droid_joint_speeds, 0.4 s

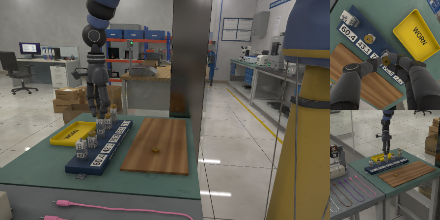R joints -24 109 -102 90 38 17 -113, -105 -983 129, 0 0 -100, -86 -52 0, 12, tips 0 -18 176, 15 17 177, -15 17 177. Torso joints 903. Base. Camera 629 -837 373, -94 12 -31, 12 99 3

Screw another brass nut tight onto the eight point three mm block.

[0.35, 0.03, -0.16, 0.01, -0.21, 0.06, 1.78, 1.00, 0.000, 0.000, 0.000, 0.000, 0.000, 0.000, 0.000, 0.000, 0.000, 0.000, 0.000, 0.000, 0.000]
